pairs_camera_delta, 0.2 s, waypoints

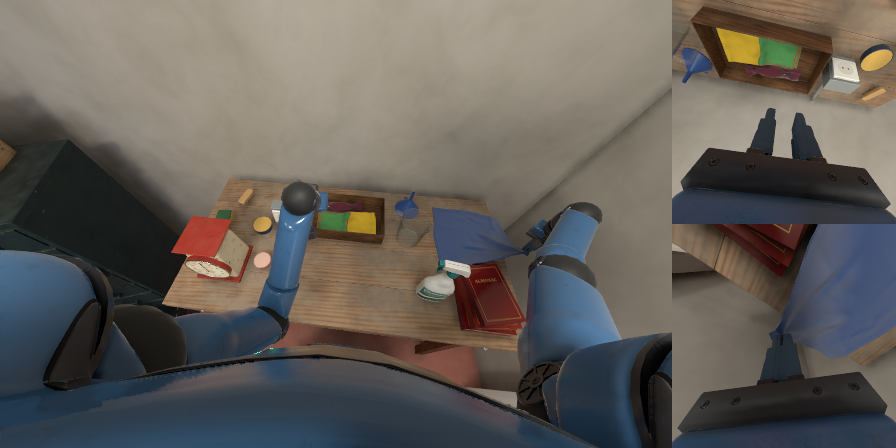R 704 87 819, 8 50 86, -62 -65 43, 2. L -62 -70 713, 7 -7 100, -99 -9 7, 26. Base. Camera 877, 0 -56 -83

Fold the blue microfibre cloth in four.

R: position x=+0 y=-2 z=-3 rotation rx=+0.3 ry=+0.7 rz=-0.3 grip=-2 | L: position x=-1 y=-2 z=-3 rotation rx=-0.6 ry=+0.2 rz=+0.1 | base forward=+0 left=+0 turn_left=+0.0
